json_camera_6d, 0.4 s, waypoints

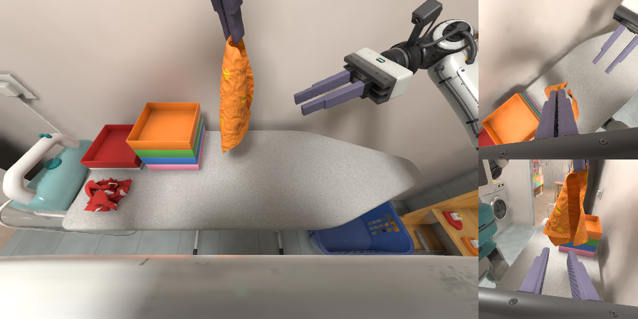R 146 -128 362, -91 35 22, -15 -77 62, 33. L -9 -210 259, 20 27 94, 84 44 -31, 2. Base. Head 0 55. Camera 1343, 0 -57 -82
{"right": {"position": [0.146, -0.128, 0.362], "rotation": [-0.382, -0.530, -0.757, -0.145, -0.775, 0.616], "gripper": 0.033}, "left": {"position": [-0.009, -0.210, 0.259], "rotation": [0.501, -0.854, 0.141, 0.842, 0.443, -0.309], "gripper": 0.002}, "base": [0.000, 0.000, 0.000], "head": [0.001, 0.959]}

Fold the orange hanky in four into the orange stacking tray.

{"right": {"position": [0.148, -0.132, 0.362], "rotation": [-0.381, -0.531, -0.757, -0.217, -0.744, 0.632], "gripper": 0.033}, "left": {"position": [0.000, -0.204, 0.255], "rotation": [0.626, -0.775, 0.085, 0.738, 0.554, -0.385], "gripper": 0.000}, "base": [0.000, 0.000, 0.000], "head": [-0.001, 0.958]}
